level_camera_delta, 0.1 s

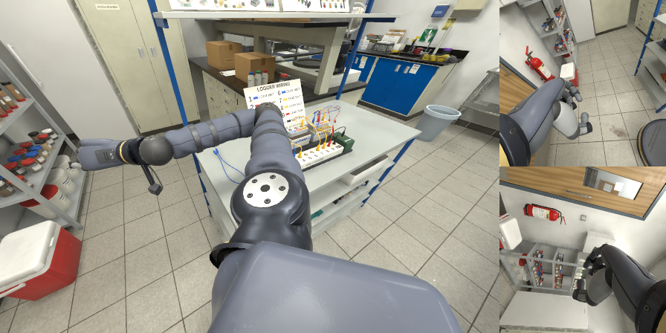R -430 299 368, -69 37 62, -72 -25 -65, 15, tips 18 26 106, 18 68 108, 6 44 74, -10 40 66, -22 39 60. L -507 326 -266, 24 94 25, 72 1 -70, 14, tips 17 -27 107, 17 -68 108, 6 -43 74, -10 -41 66, -21 -39 60. Base. Head -76 42. Camera 570, 0 67 74, 100 0 0

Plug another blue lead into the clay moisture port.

R514506519493509501501t500500500i500500500m500500500r500500500l500500499 L500500500500500500501t500500500m500500500l501500500 B500500500 E501500
